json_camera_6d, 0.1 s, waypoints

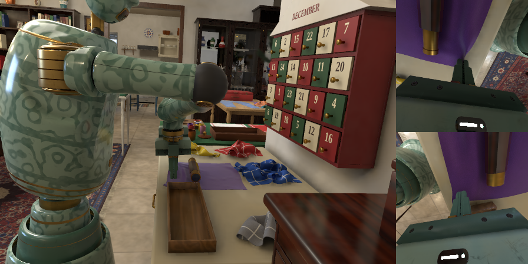R -80 139 926, -1 97 22, 99 -2 12, 0. L -95 97 1109, -1 98 21, -99 1 -11, 2. Base. Camera 1118, 6 -98 -21
{"right": {"position": [-0.080, 0.139, 0.926], "rotation": [-0.126, -0.221, 0.967, 0.992, -0.023, 0.125], "gripper": 0.000}, "left": {"position": [-0.095, 0.097, 1.109], "rotation": [0.106, 0.213, -0.971, -0.994, 0.013, -0.106], "gripper": 0.002}, "base": [0.000, 0.000, 0.000]}

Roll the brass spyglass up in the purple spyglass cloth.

{"right": {"position": [-0.080, 0.133, 0.924], "rotation": [-0.123, -0.217, 0.968, 0.992, -0.021, 0.121], "gripper": 0.005}, "left": {"position": [-0.095, 0.091, 1.107], "rotation": [0.107, 0.215, -0.971, -0.994, 0.019, -0.105], "gripper": 0.004}, "base": [0.000, 0.000, 0.000]}
